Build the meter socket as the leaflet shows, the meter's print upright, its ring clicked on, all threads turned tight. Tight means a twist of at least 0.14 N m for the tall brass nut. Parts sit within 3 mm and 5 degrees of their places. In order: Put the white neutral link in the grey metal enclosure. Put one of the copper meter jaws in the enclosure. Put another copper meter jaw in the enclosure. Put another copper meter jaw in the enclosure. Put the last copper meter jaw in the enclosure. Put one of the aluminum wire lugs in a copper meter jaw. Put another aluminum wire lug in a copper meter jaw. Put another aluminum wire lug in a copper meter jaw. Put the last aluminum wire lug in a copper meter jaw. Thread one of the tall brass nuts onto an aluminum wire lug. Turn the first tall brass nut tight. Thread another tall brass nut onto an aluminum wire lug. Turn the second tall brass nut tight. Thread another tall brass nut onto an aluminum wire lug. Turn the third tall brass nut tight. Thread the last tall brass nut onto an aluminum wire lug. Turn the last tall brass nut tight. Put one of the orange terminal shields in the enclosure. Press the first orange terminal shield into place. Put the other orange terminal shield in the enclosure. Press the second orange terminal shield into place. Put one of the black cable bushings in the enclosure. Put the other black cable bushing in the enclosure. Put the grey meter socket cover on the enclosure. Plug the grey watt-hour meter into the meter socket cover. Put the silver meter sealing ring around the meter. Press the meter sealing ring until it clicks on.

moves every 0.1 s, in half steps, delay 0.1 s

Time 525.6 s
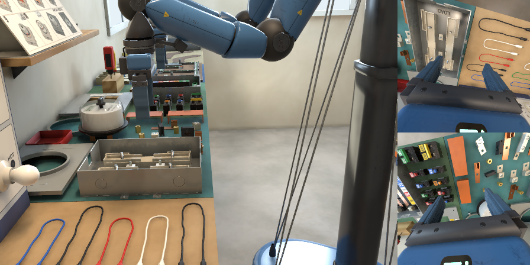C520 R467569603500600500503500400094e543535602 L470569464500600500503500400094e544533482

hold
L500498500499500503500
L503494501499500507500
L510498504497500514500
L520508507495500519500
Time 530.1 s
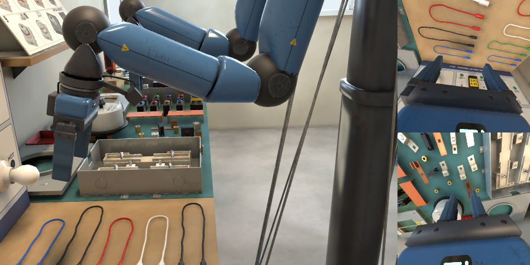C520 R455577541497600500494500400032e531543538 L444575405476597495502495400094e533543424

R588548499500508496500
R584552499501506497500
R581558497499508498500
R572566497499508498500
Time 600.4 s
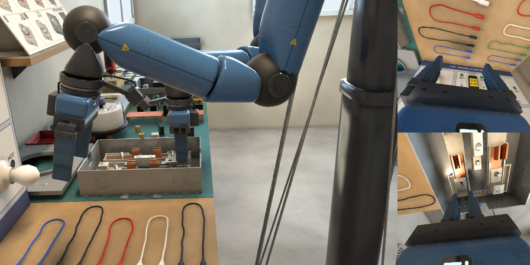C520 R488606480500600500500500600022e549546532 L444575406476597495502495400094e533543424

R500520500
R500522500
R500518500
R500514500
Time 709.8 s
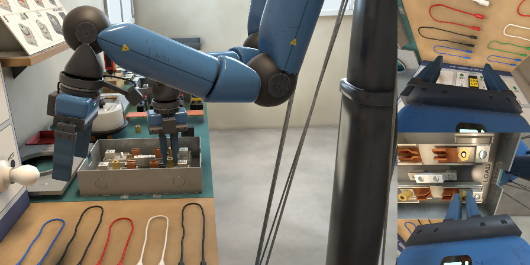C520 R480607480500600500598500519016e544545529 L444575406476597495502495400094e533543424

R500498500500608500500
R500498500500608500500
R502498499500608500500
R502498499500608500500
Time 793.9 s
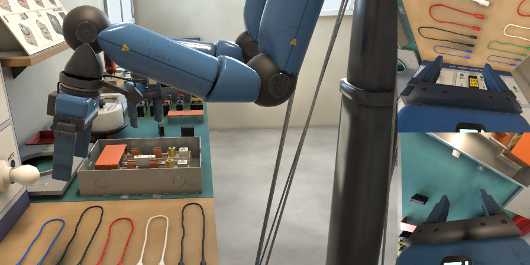C520 R460601539500600500421500439072e540545537 L444575406476597495502495400094e532543424

R538514599500464500500
R540514598502464499500
R540512598502464499500
R538512599502464499500
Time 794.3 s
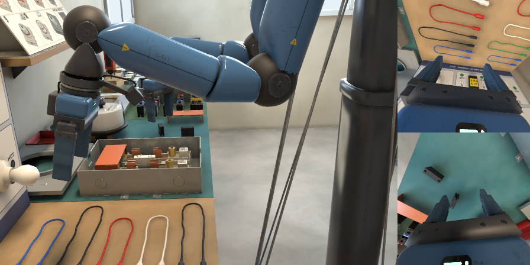C520 R469604561500600499442499419072e546546540 L444575406476597495502495400094e533543424

R540514598502462499500
R540514598502462499500
R537512597502464499500
R536512593502464499500
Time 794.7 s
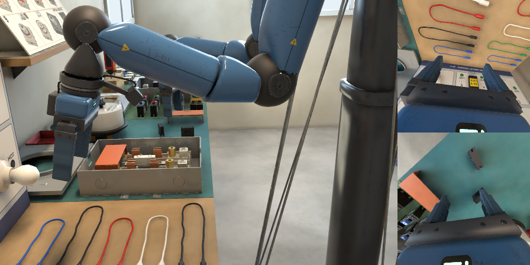C520 R478607582500600499467499406072e547546542 L444575406476597495502495400094e533543424

R532510584502466499500
R528510570502470499500
R519508553503476501500
R513506533500484500500
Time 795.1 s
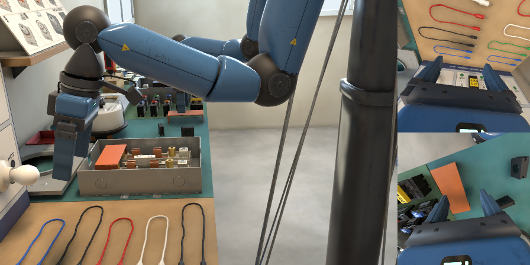C520 R485609601500600500492500400072e544545547 L444575406476597495502495400094e533543424

R507506517500492500500
R500506504
hold
R500500500
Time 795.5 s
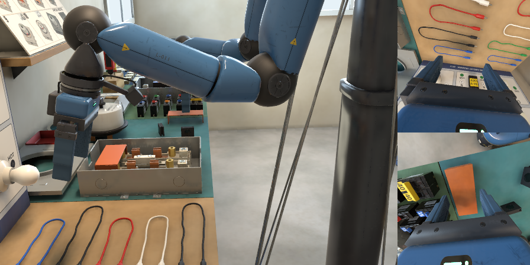C520 R487611605500600499500499400072e543545549 L444575406476597495502495400094e533543424

hold
hold
R497512499
R495522498
R496526500500498500500
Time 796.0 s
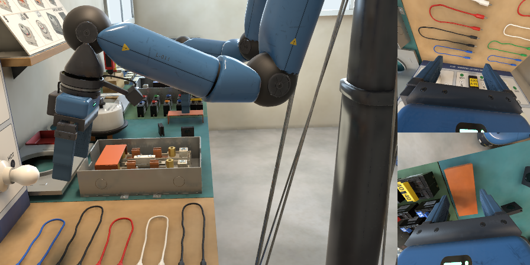C520 R487612605500600500499500400072e543545549 L444575406476597495502495400094e533543424

R498524501
R500514500
hold
hold
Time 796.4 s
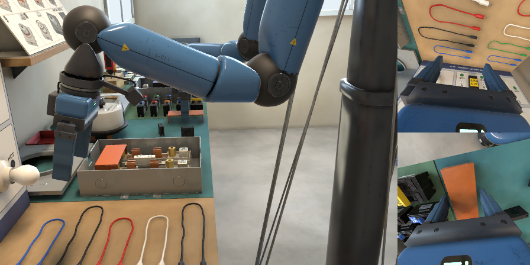C520 R486617605500600500500500400072e542545550 L444575406476597495502495400094e533543424

R502498499502500499497
hold
R499500498
hold
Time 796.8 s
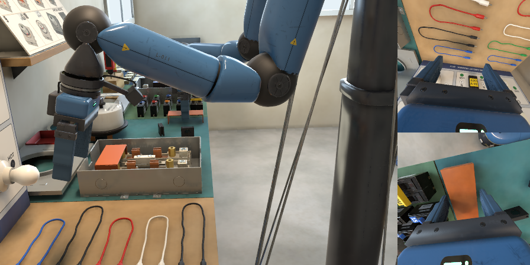C520 R486617605500600501500501400072e542545550 L444575406476597495502495400094e533543424

hold
R501500502498500501497
hold
R500500500500500500497
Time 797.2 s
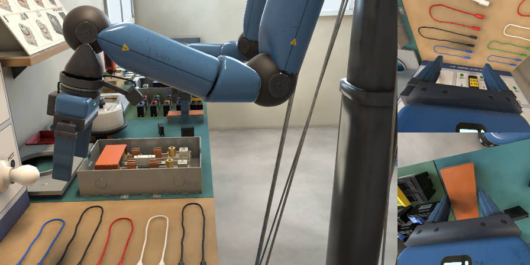C520 R486617605500600500500500400066e542545550 L444575406476597495502495400094e533543424

hold
R500498500500500500497
hold
R500500500500500500497
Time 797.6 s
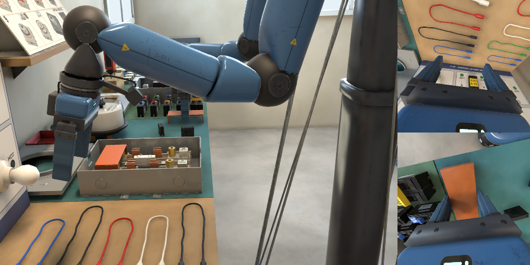C520 R486617605500600500500500400060e542545550 L444575406476597495502495400094e533543424

hold
R502500499500500500497
hold
R500500500
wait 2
R500482496500504500500
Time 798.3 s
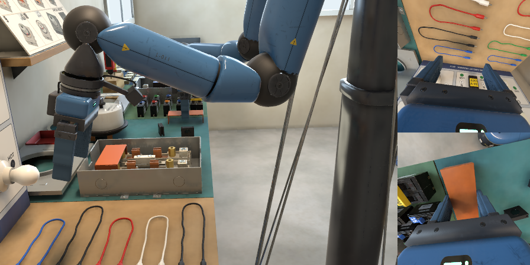C520 R486617605500600500500500400057e542545550 L444575406476597495502495400094e533543424

R499464487500508500500
R500454468500514500500
R502450445500522500500
R502452424500530500500
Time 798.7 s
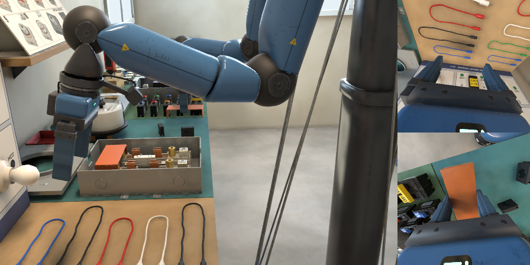C520 R486609600500600500492500400057e544545547 L444575406476597495502495400094e533543424

R501458407500536500500
R501464400500536500500
R502470398498536501500
R501476396498538501500
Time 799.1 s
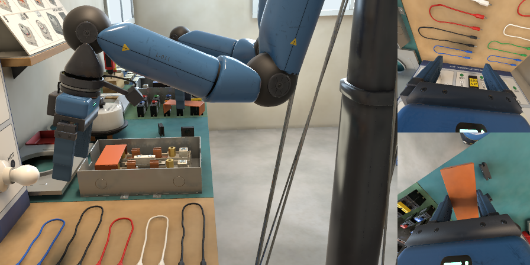C520 R486600580500600501466501406057e553546538 L444575406476597495502495400094e533543424

R499482397498538501500
R499484395497536499500
R500486392497536499500
R500488392500536500500
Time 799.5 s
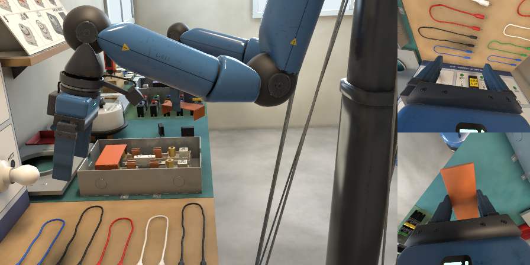C520 R486596559500600500444500417057e562546535 L444575406476597495502495400094e532543424

R500490394500536500500
R498490393498536501500
R498492393498536501500
R498492393498536501500
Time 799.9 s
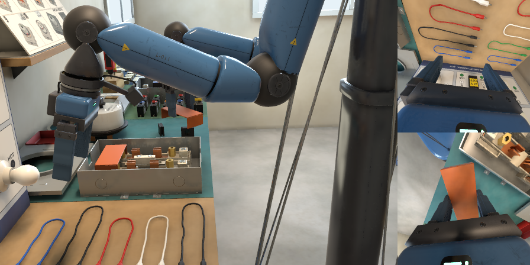C520 R486593536500600501423501436057e565546537 L444575406476597495502495400094e532543424

R495494392498536501500
R496496394498538501500
R497500398498538501500
R497508406498536501500
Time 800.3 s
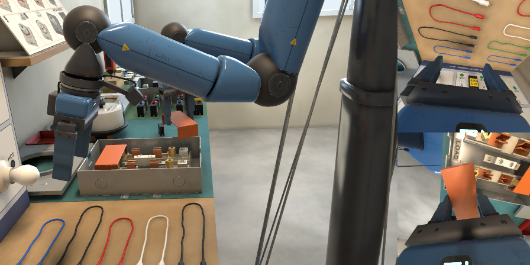C520 R486592510500600501407500463057e560546539 L444575406476597495502495400094e533543424

R496516415497536499500
R496528432497534499500
R499538449498532501500
R498540468498526501500
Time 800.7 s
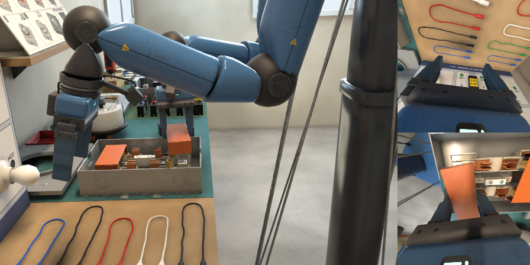C520 R485597493500600501401500489057e552546535 L444575406476597495502495400094e533543424

R499532487498518501500
R499520496
R500510500
R500504500
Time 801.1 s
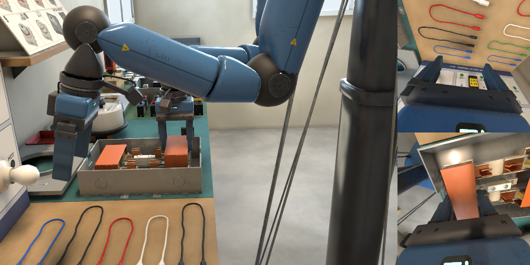C520 R485603490500600500400500500057e551546534 L444575406476597495502495400094e533543424

hold
hold
hold
R500502500
R501506502
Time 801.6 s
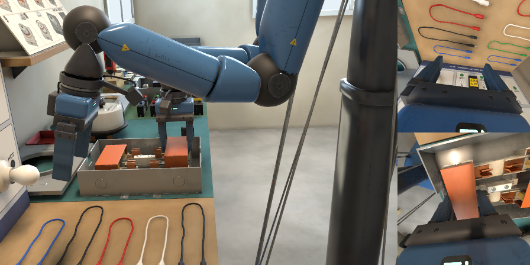C520 R485603490500600500400500500057e551546535 L444575406476597495502495400094e533543424

R501514502
R500518500
R500518500
R500514500
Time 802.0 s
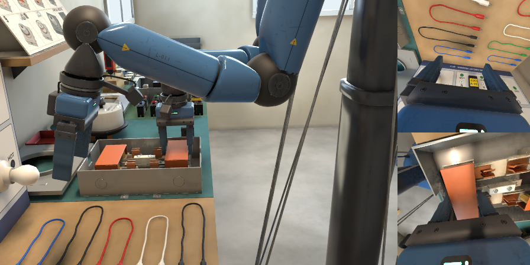C520 R485607490500600500400500500057e551546535 L444575406476597495502495400094e533543424

R500508500
hold
hold
R500502500500500500510
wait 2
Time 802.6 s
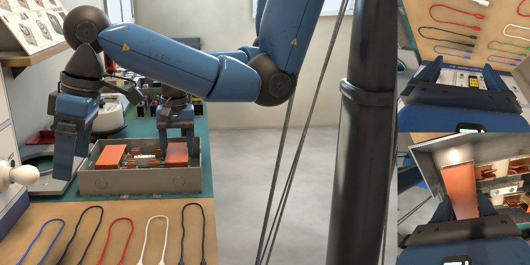C520 R485608490500600500400500500057e551546535 L444575406476597495502495400094e533543424

hold
hold
hold
R502496499
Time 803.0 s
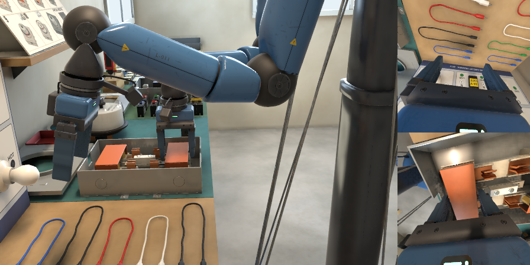C520 R485608490500600500400500500067e551546535 L444575406476597495502495400094e533543424

R502488499
R500480500
R500480500
R500486500
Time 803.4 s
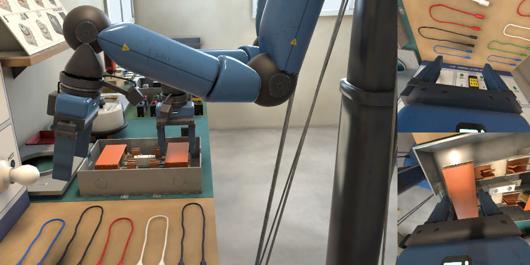C520 R485605490500600500400500500067e551546535 L444575406476597495502495400094e533543424

hold
R500498500
R500498500500500500473
hold
hold
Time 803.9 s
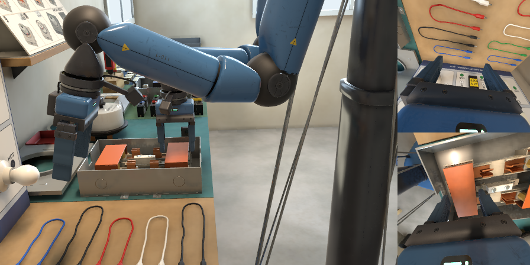C520 R485604490500600500400500500067e551546535 L444575406476597495502495400094e533543424

hold
hold
hold
hold
R500504500
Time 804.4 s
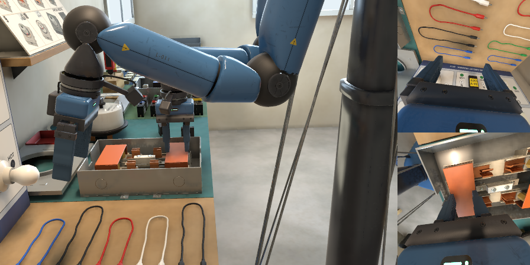C520 R485604490500600500400500500040e551546535 L444575406476597495502495400094e533543424

R500508500
R500508500
R500506500
R501506502
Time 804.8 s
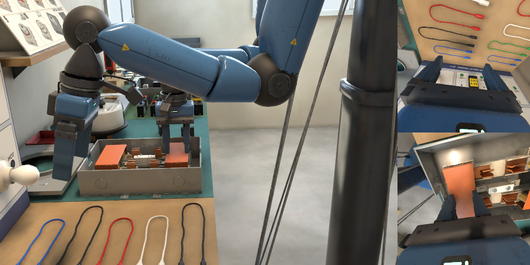C520 R485605490500600500400500500040e551546535 L444575406476597495502495400094e533543424

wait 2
R501512502
R503518501
R503524501
R501530502
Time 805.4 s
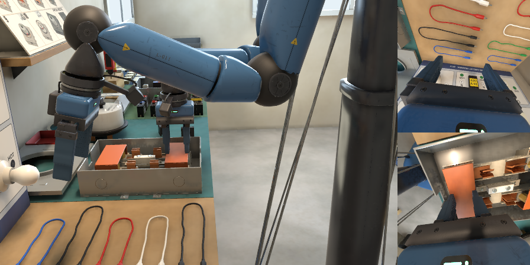C520 R485605490500600500400500500040e551546534 L445575406476597495502495400094e533543424

hold
hold
R501522502
R501514502
